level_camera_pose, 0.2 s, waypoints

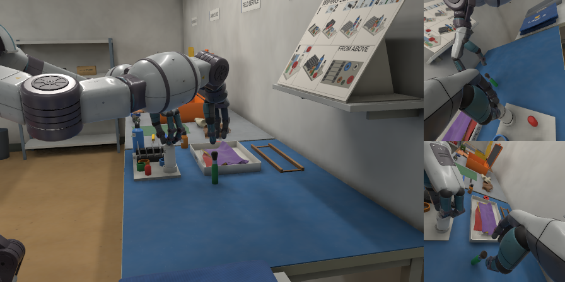R 9 291 1217, 0 100 1, 31 -1 95, 49, tips 21 23 153, 30 93 155, 6 93 154. L -161 325 1310, 6 100 0, -83 5 55, 11, tips 21 -42 153, 30 -72 154, 6 -75 155. Base. Camera 455, 0 25 97, 100 2 0
R502573554500600501531499595049t500500500i500500500m500500500 L460581577506600500417505555011t500500500i500500500m500500500 B500500500

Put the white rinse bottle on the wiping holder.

L459581577506600500417505555000t500494498i499502500m501505498
